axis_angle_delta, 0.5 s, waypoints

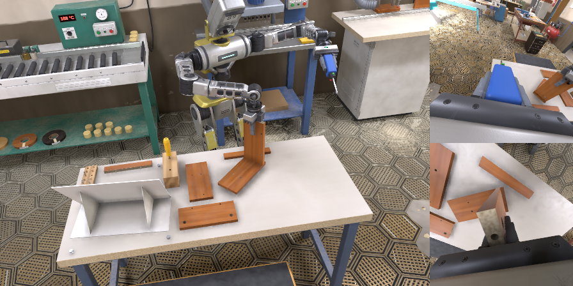R 514 -103 215, 0 1 -100, -39 92 1, 16. L 502 337 406, 82 -40 -41, -44 -90 1, 42. Base. Camera 1621 -845 1194, -71 34 -62, 48 88 -7

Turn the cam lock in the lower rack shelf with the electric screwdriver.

right position: 2.3 9.3 1.3; rotation: -0.04 -0.06 -1.00 9.2; gripper: 0.0
left position: -0.1 0.1 0.1; rotation: -0.48 -0.86 -0.15 0.2; gripper: 3.2
base: 0.0 0.0 0.0
